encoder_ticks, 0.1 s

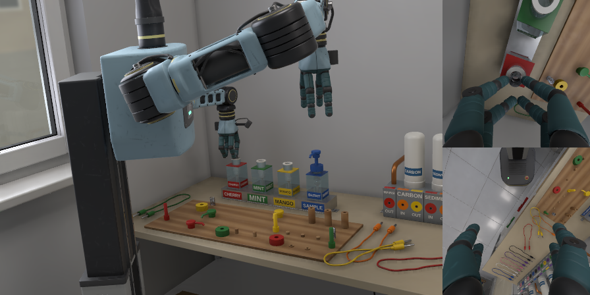R joints 109 21 -88 98 109 -97 -12, 411 -17 1257, 0 0 -100, 0 100 0, 112, tips 19 -66 131, 19 66 131, -19 66 131, -19 -66 131. L joints -32 58 48 59 61 -86 23, 191 731 968, 0 0 -100, -28 -96 0, 18, tips 19 16 131, 19 -19 132, -19 -7 129, -19 10 129. Torso joints 857. Base. Camera 234 -1265 1482, -4 97 -24, 100 2 -8
3291,2289,1050,3160,3290,949,1912,112,19,-66,131,19,66,131,-19,66,131,-19,-66,131,1687,2705,2594,2723,2739,1073,2312,18,19,16,131,19,-19,132,-19,-7,129,-19,10,129,857,0,0,2048

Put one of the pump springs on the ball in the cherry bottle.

3291,2289,1050,3160,3290,949,1912,112,19,-66,131,19,66,131,-19,66,131,-19,-66,131,1687,2705,2594,2723,2739,1073,2312,26,19,20,131,19,-22,132,-19,-18,131,-19,18,131,857,0,0,2048
